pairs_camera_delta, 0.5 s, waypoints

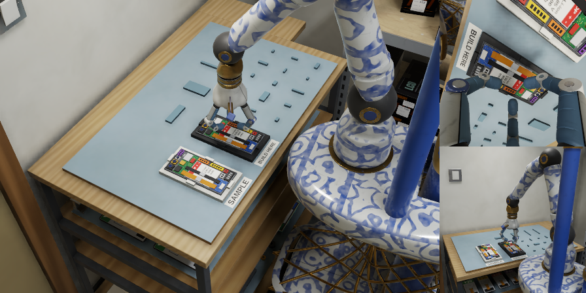R 29 -58 1476, 3 67 74, -87 -35 35, 40, tips 0 -28 133, 25 14 133, -24 14 133. Base. Camera 1120, -3 -67 -74

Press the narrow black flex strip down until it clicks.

position x=-1 y=-17 z=-18 rotation rx=-0.4 ry=-0.1 rz=+0.1 grip=+41 thumb thumb_x=+0 thumb_y=-22 thumb_z=+14 index index_x=+20 index_y=+12 index_z=+14 middle middle_x=-20 middle_y=+11 middle_z=+14 | base forward=+0 left=-1 turn_left=+0.0
